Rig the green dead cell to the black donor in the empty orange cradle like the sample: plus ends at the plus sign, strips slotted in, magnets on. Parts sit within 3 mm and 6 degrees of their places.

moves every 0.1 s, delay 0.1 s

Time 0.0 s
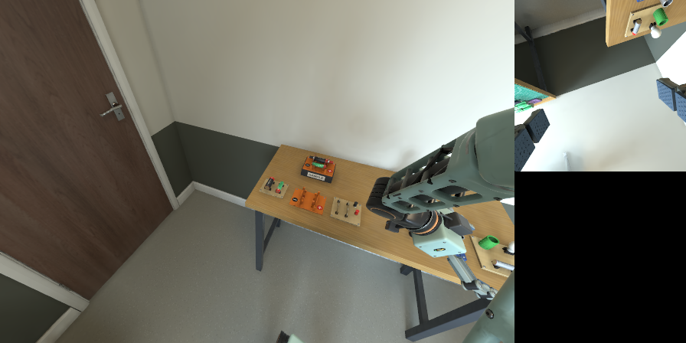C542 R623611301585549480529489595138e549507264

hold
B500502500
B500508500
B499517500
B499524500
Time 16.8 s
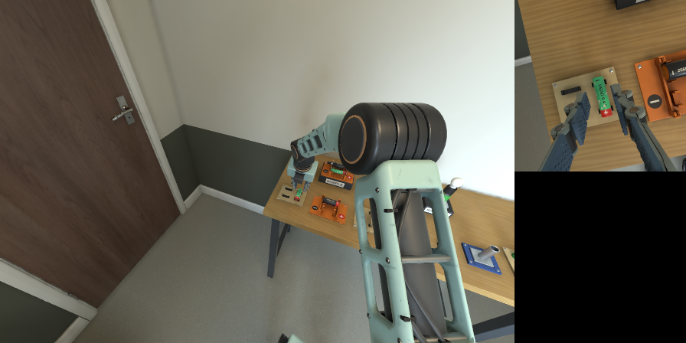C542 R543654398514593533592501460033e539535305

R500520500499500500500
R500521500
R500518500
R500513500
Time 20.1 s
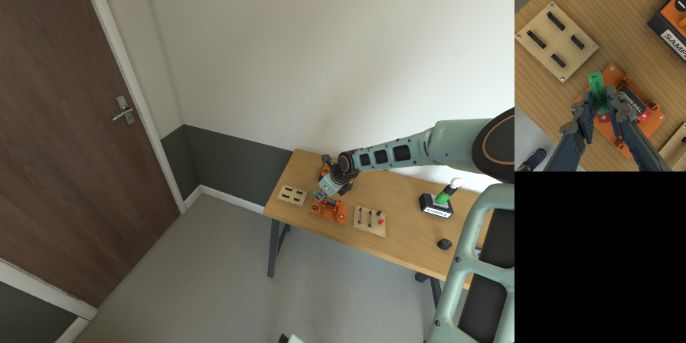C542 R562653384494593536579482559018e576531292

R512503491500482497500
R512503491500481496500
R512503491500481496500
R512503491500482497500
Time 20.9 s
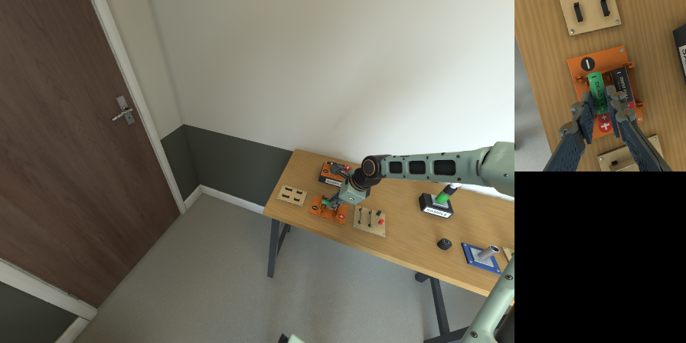C542 R572655377486594531539476589018e594538284

R501500499
hold
hold
R501506501
R501512501500499499500
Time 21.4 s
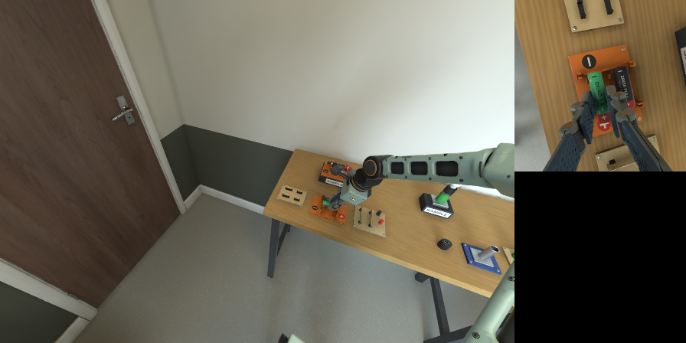C542 R572655376486594531537476590018e596539284

R501516500
R500515500
R501512500
R500508500
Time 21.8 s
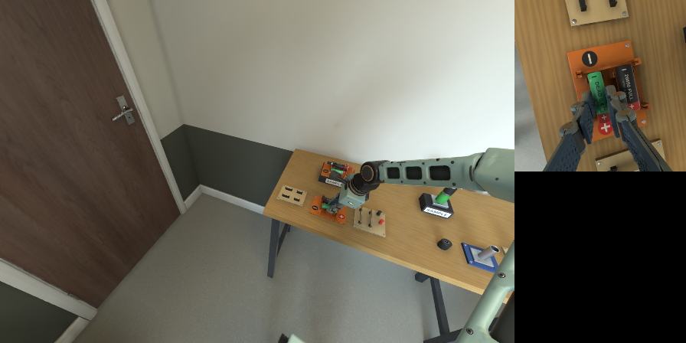C542 R573661376486594531536476590018e596542286

R498504500
R497501501
R499501501501500502500
R501501500502500505500
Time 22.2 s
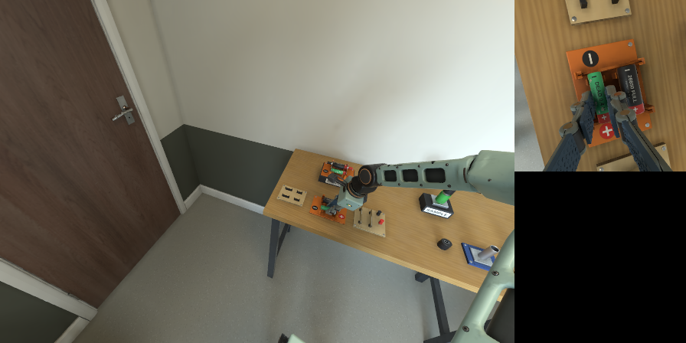C542 R572664377486594531536476590018e595543287

R501502499503500506500
R501502499503500506500
R501503499
R501503500
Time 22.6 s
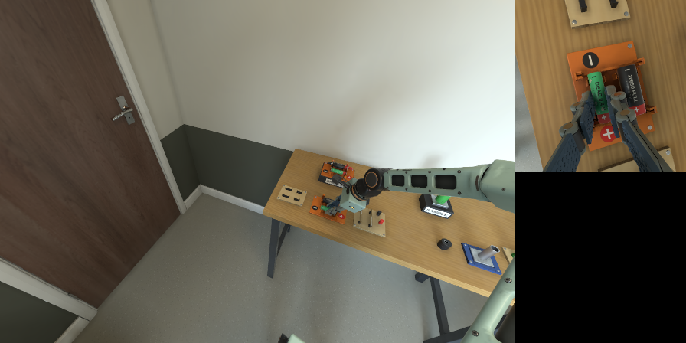C542 R572664377479592534538475589018e602547284

R500504500
R500506500
hold
hold
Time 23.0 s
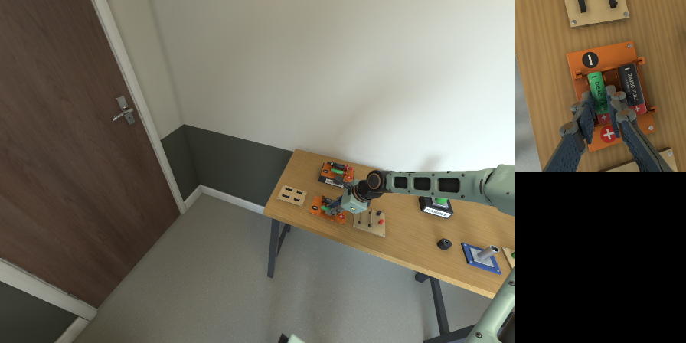C542 R573665377478591535538475589018e603548284

R500504500
R500502500
R500501500
hold
hold
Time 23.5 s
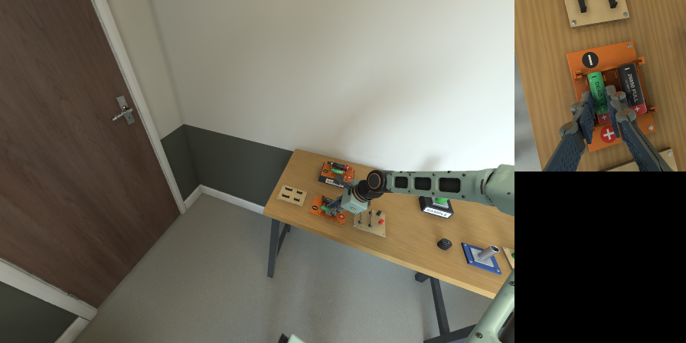C542 R573665377478591535538475589018e603548284

R500501500500500500510
R500501500500500500506
hold
R500500500
hold
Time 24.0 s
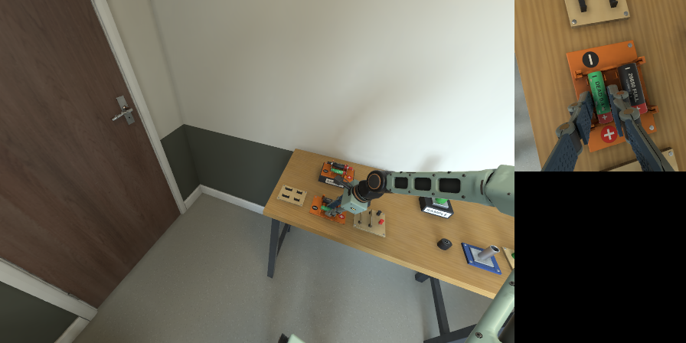C542 R573665376478591535538475589024e603548284

hold
R499490498
R499479495500501500500
R501472493499506501500
R505473493499512502500
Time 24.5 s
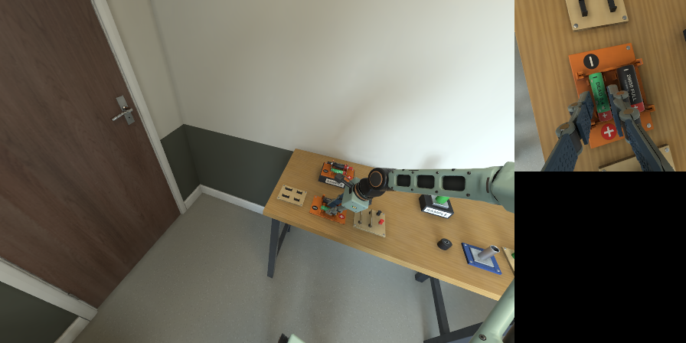C542 R572661375478591535539475589024e602544281

R508480495499516503500
R511488496499518503500
R513494498499518503500
R512496498499518503500
